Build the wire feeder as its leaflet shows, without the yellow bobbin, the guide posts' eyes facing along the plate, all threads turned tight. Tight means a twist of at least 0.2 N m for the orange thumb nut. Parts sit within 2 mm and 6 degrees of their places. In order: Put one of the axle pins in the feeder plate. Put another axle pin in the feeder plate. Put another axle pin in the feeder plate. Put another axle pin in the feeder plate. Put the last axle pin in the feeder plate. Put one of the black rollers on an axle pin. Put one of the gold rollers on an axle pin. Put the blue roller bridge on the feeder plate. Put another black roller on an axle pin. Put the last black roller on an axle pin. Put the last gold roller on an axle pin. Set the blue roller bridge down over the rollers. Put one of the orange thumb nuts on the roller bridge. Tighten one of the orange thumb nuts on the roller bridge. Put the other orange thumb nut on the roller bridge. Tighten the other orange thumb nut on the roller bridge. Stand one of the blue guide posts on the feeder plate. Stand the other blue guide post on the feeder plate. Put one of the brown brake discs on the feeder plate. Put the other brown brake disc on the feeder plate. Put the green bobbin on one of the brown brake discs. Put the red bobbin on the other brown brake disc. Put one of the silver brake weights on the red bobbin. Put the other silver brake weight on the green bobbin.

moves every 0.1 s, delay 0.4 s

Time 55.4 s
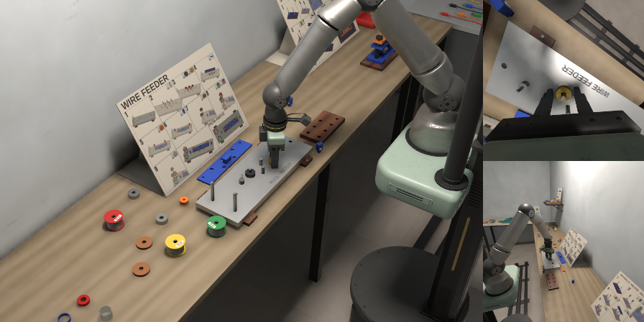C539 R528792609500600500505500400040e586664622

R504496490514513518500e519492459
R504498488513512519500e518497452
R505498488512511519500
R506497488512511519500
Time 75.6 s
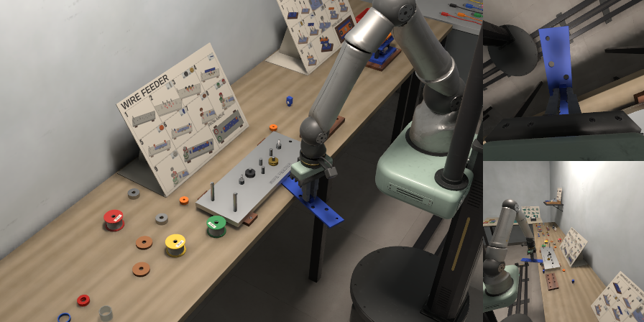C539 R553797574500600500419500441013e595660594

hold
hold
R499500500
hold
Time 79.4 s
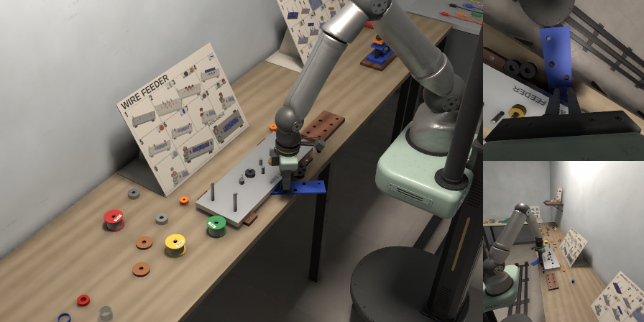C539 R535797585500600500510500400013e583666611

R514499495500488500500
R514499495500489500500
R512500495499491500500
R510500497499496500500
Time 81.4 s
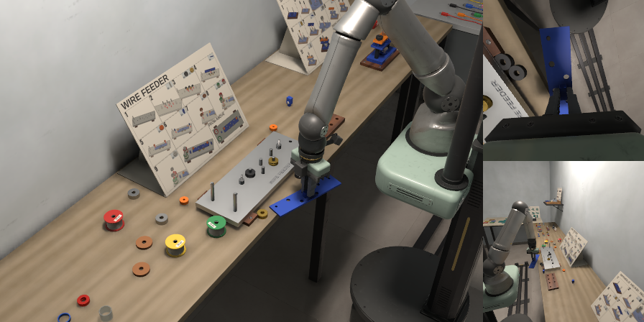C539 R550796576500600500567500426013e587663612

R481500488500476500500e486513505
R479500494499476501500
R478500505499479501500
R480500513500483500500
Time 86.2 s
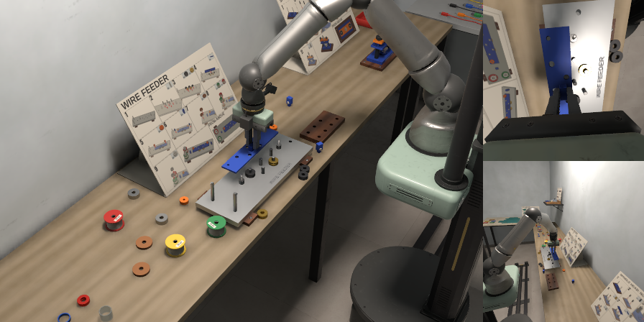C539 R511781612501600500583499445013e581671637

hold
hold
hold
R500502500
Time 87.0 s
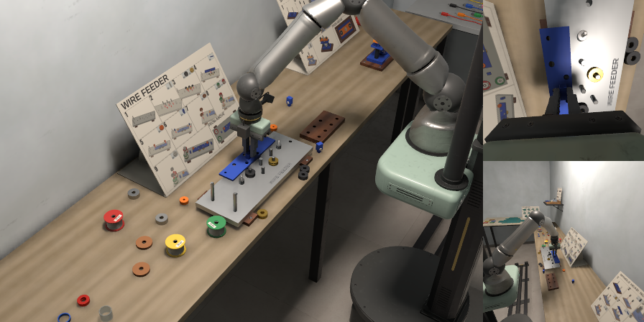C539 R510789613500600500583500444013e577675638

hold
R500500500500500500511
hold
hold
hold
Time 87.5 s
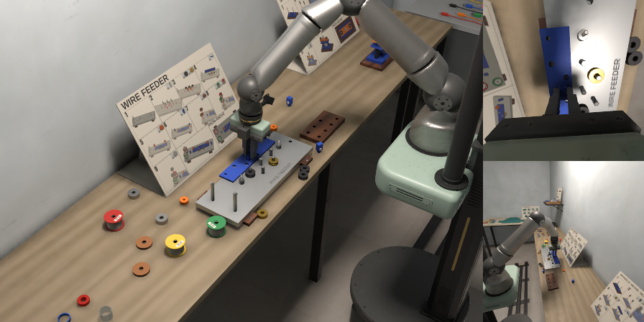C539 R510790613500600500583500444013e577675638

R500499500
R502492499
R505485498500502500522
R512484496500509500500
R516488495500517500500
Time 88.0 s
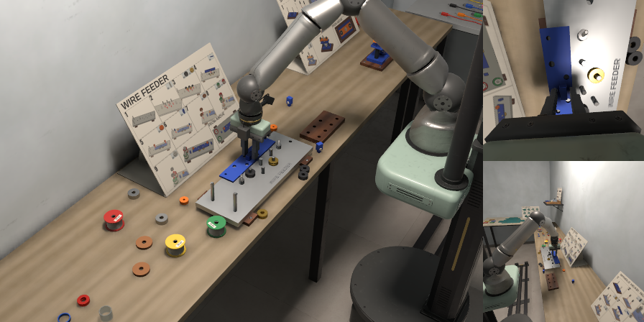C539 R510790613500600500583500444024e577675638

R516493495500525500500
R513497497500530499500
R513499496500532499500
R516499495500532500500
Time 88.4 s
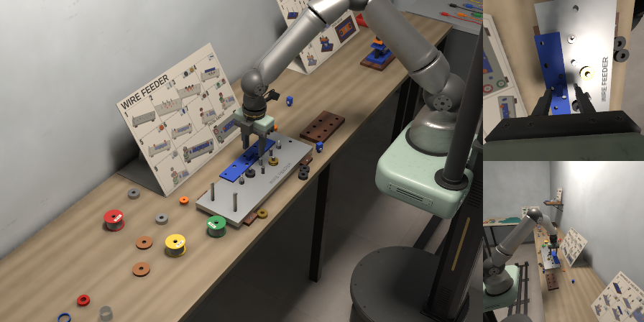C539 R515784611500600500575500433046e582669635

R518499494500532500500
R519500494500532500500
R520500494500532500500
R520500494500532500500
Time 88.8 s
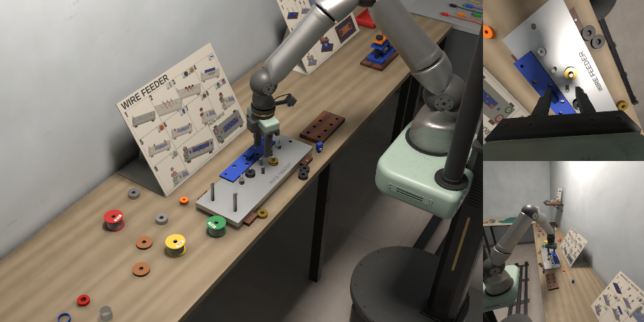C539 R521783609500600500536500407046e586664629

R520500495500532500500
R520500494500532500500
R520500494500532500500
R519500494500532499500
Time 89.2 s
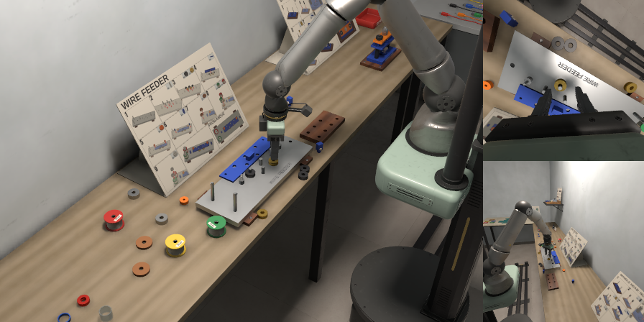C539 R530783607500600500487500401046e591660623

R518500494500532499500
R516501495500532500500
R513501496500532500500
R511502497500531500500
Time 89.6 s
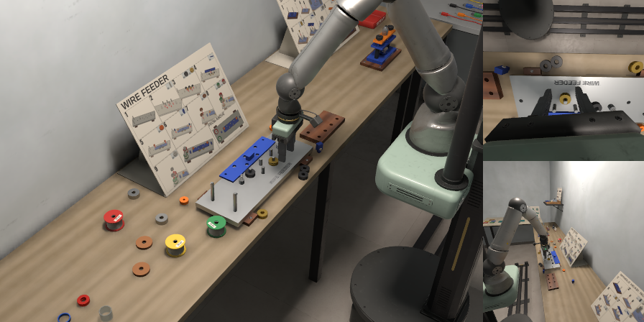C539 R538783604500600500442500419046e597656617

R514506496500524500500
R516511495500516500500
R513516496500508500500
R507517498
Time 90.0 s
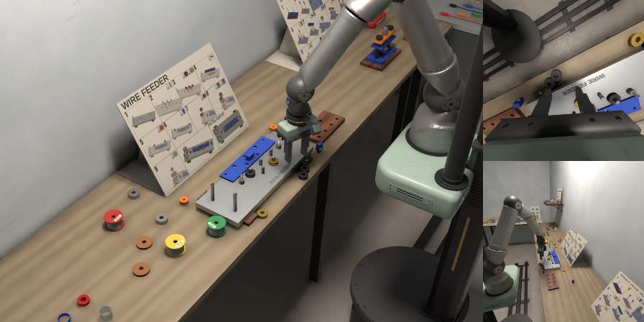C539 R544783602500600500410500456046e600654612

R502511499
hold
hold
hold
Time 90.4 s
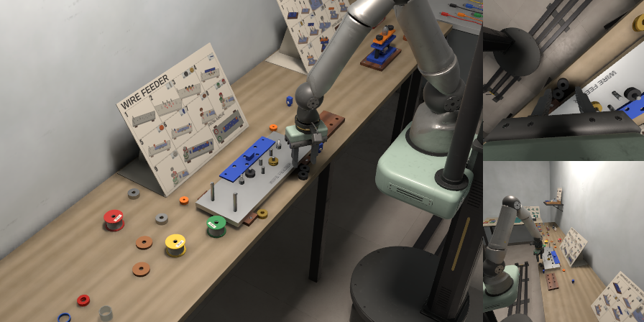C539 R549790600500600500405500470046e599655610

R500507500
R500515500
R500520500
R500520500
R500514500
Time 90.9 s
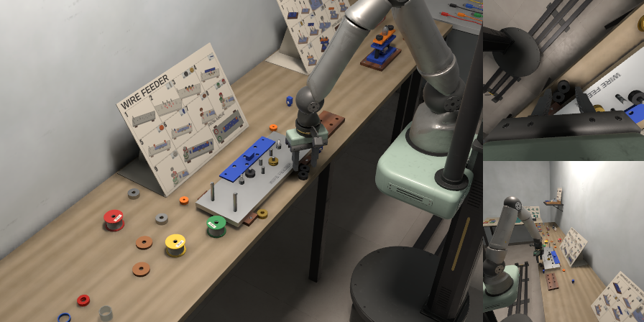C539 R550791600500600500405500469046e597656609

R499506500
R500502500
hold
hold
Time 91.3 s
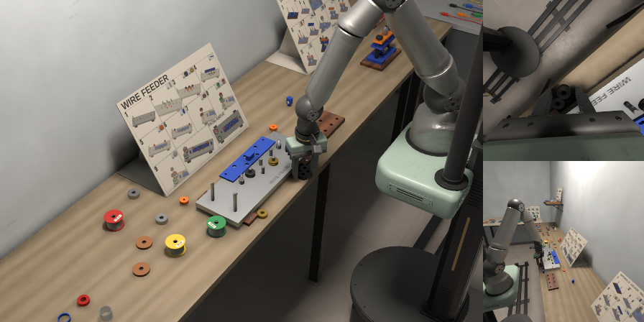C539 R550799600500600500405500469046e591660608

R500500500500500500460
R500500500500500500460
R500500500500500500465
hold
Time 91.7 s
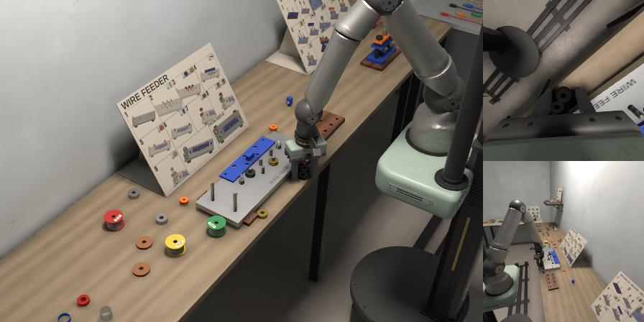C539 R549800600500600500405500469046e590661608

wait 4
R500492500
R499484500
R494476501500497500500
R487472502500492500500
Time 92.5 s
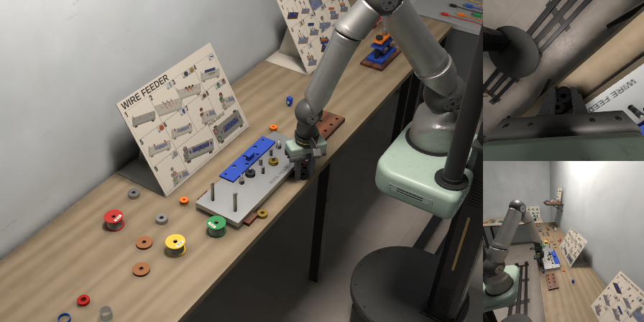C539 R549800600500600500405500469028e590661608

R480477504500483499500
R473486506500475499500
R468491507500472500500
R467492507500471500500e486509517
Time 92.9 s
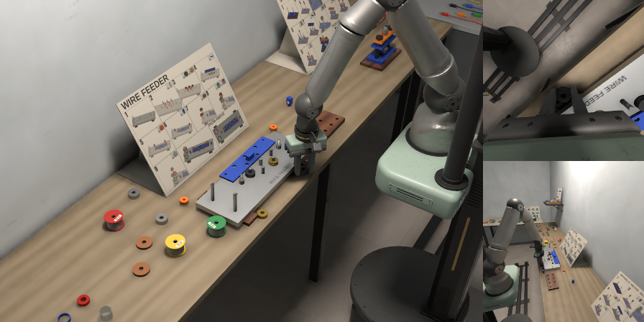C539 R548792601500600500406500466028e596656610

R466491507500470500500
R466492507500471500500
R471494505500474501500
R477499505500477501500
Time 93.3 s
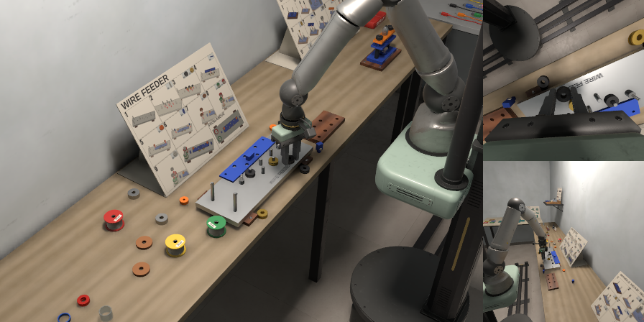C539 R536785603500600500425500434028e592659616

R485506504500486500500
R491511501
R496508500
hold
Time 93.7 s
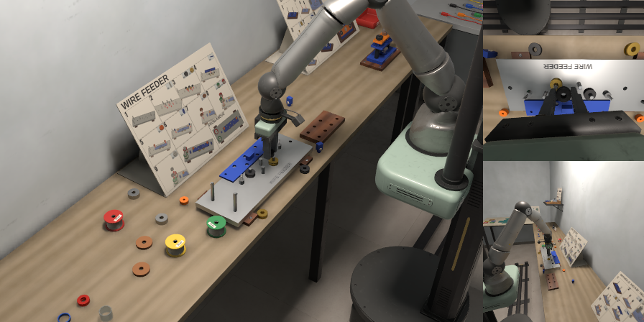C539 R522783606500600500459500409028e586663622

hold
hold
R500502500
R500505500
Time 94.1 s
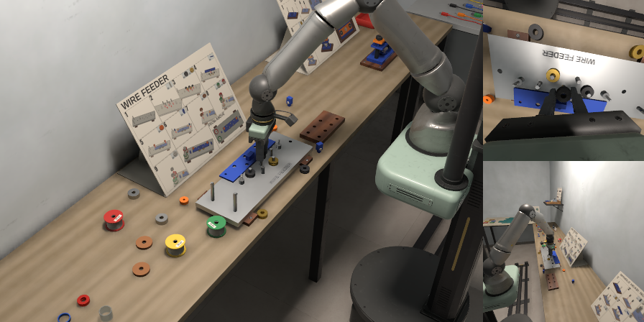C539 R519786607500600500466500406028e583666622

R500506500
R500505500
R500505500
R500506500
R500506500
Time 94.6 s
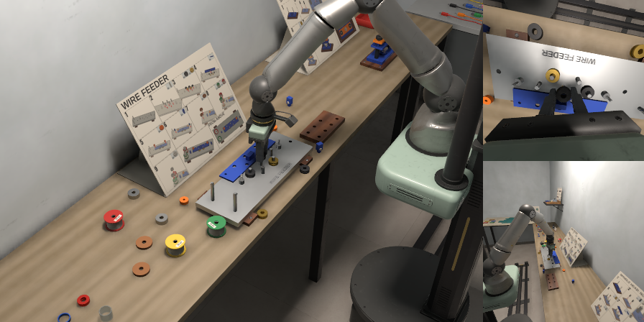C539 R519787607500600500466500406028e583667622

R500506500
R500505500
R500505500
R501505500
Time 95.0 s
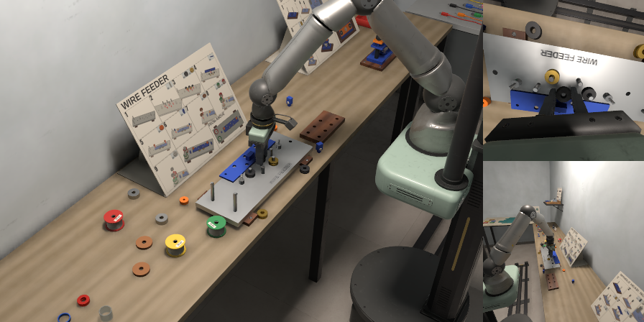C539 R519790607500600500466500406028e581668622

R501505500
R500503500
hold
hold
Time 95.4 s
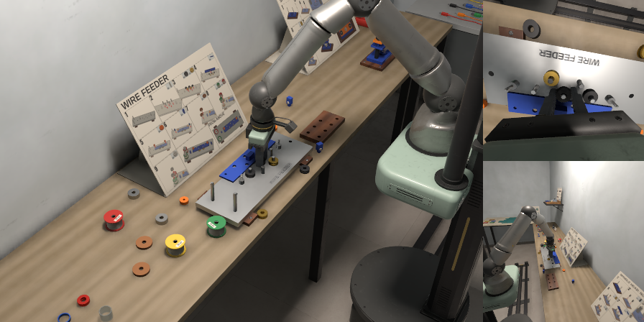C539 R519792607500600500466500406028e580669622

hold
R500500500500500500510
R500500500500500500507
hold
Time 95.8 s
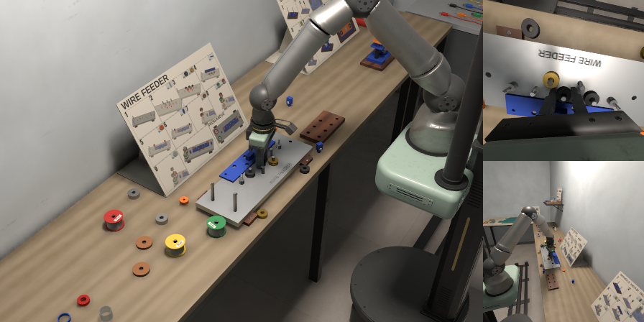C539 R519793607500600500466500406028e580669622

hold
R500496500
R500488500
R505481500500502500511
R515476501500507500500
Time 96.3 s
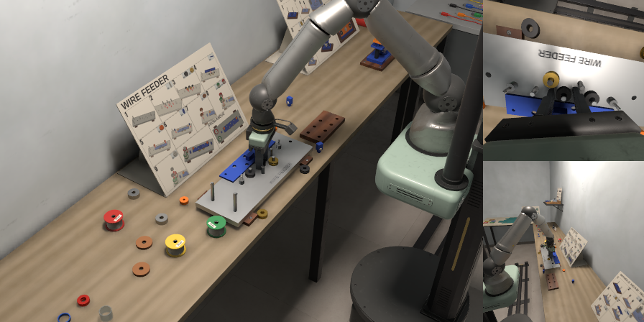C539 R519793607500600500466500406035e580669622

R528479501500513500500
R541490501500518500500
R548498502500521500500
R550500502500523500500
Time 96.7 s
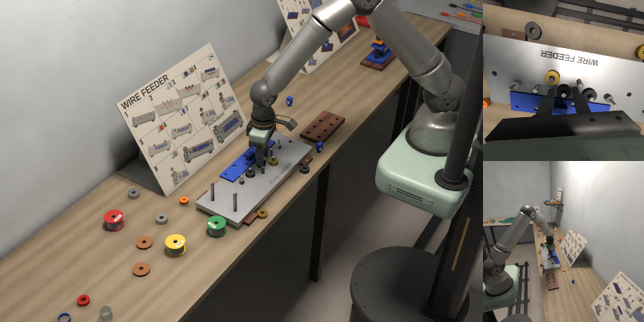C539 R520787607500600500464500407046e585664622

R545503502500521500500
R534510501500516499500
R521515501500510499500
R509518500
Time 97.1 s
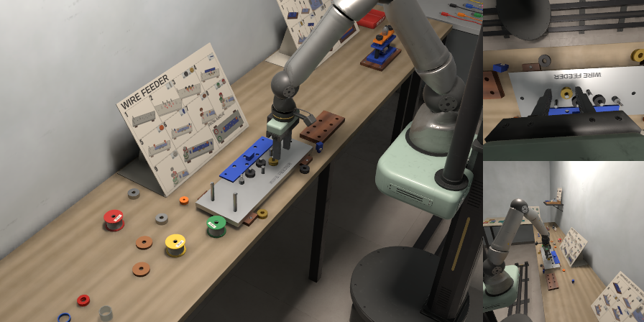C539 R539783608500600500439500421046e599655619

R502514500
R500507500
hold
hold
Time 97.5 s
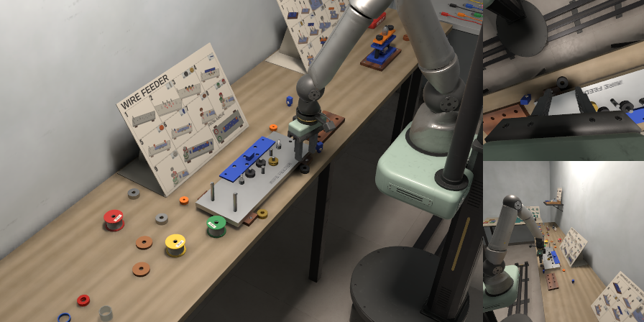C539 R551788608500600500424500435046e600654617

hold
R500507500
R500515499
R500520499
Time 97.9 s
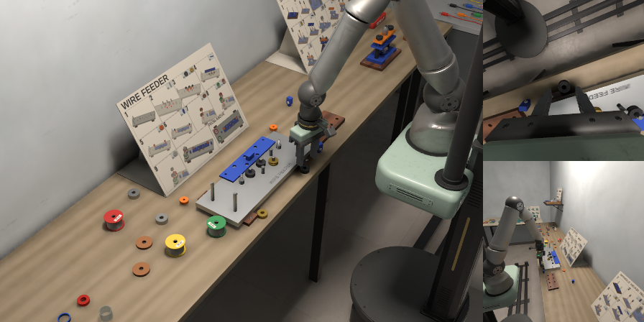C539 R552790608500600500424500435046e599655617

R500520500
R500514501
R499507500
R500502500
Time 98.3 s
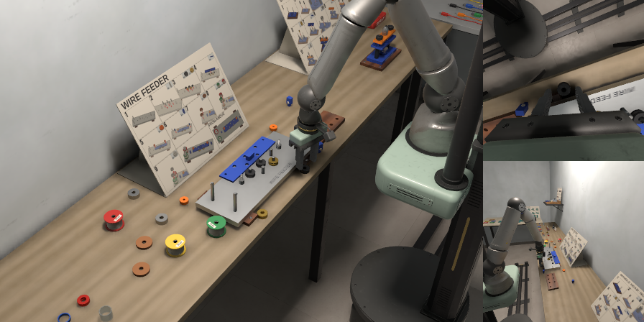C539 R552796607500600500424500435046e594658616

hold
hold
R500500500500500500460
R500500500500500500460
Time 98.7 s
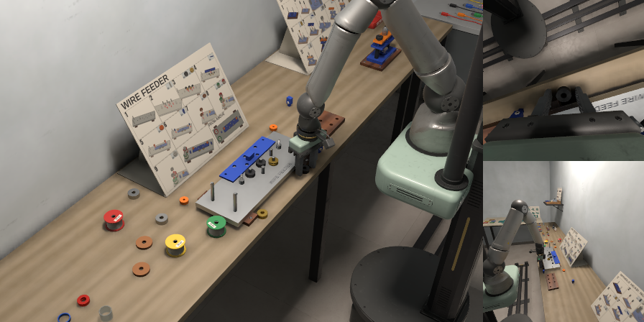C539 R552800608500600500424500435046e591660616

R500500500500500500470
hold
hold
hold
R500492500
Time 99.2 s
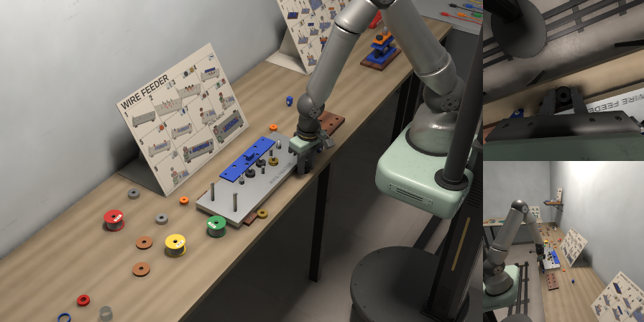C539 R552800608500600500424500435029e591660616

R499482500
R495470502
R487463505
R473470511
R461484516
R456495518
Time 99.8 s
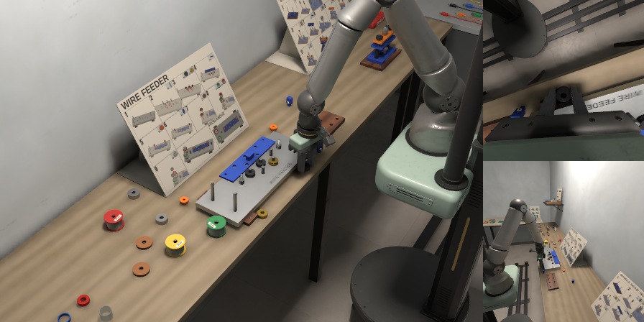C539 R551795608500600500424500435029e597656617

R459500517
R470505512
R481507508
R492504503
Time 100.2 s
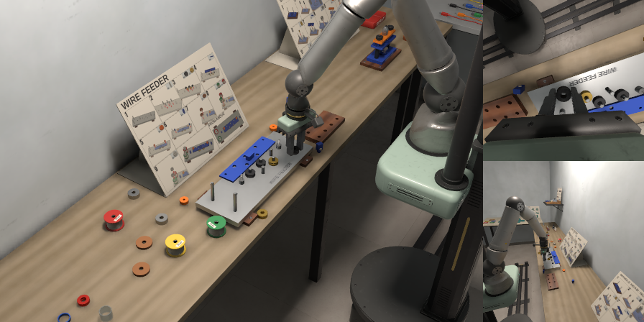C539 R538784613501600500424500435029e595657620

R498501501
R500500500
hold
hold
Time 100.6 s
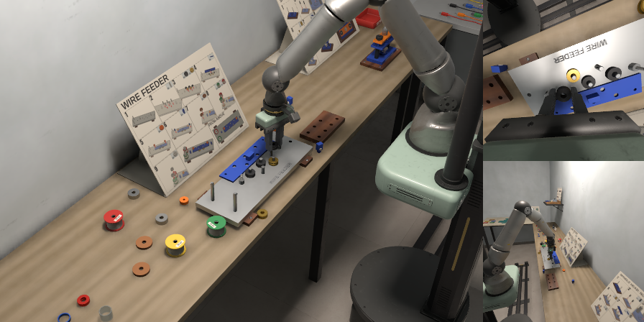C539 R527786618500600500424500435029e589662622

R500502500
R500505500
R500506500
R500506500
R500505500
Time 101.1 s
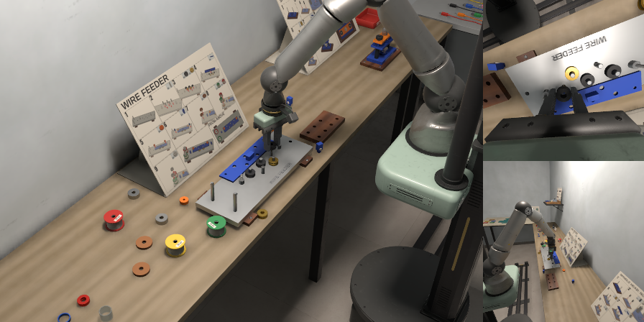C539 R526786618500600500424500435029e589662622

R500505500
R500505500
R500506500
R500506500
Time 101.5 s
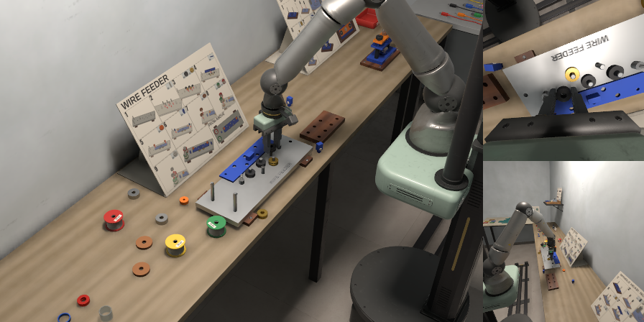C539 R526788618500600500424500435029e587663622

R500506500
R500505500
R500505500
hold
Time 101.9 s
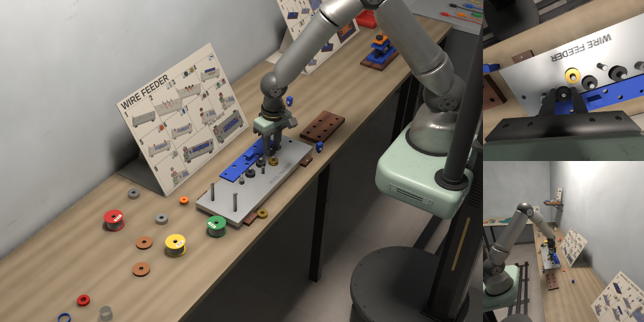C539 R526791618500600500424500435029e586664622

hold
hold
R500500500500500500511
hold
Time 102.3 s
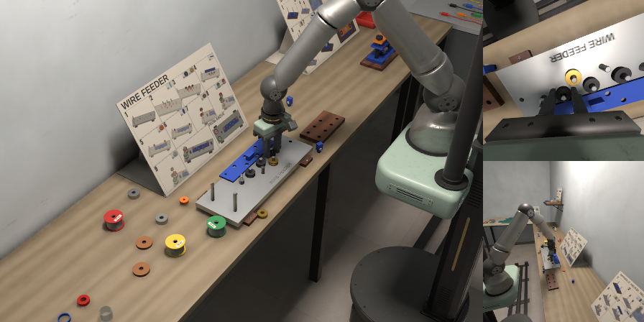C539 R526793618500600500424500435029e584665622

hold
hold
R500496500
R500489499
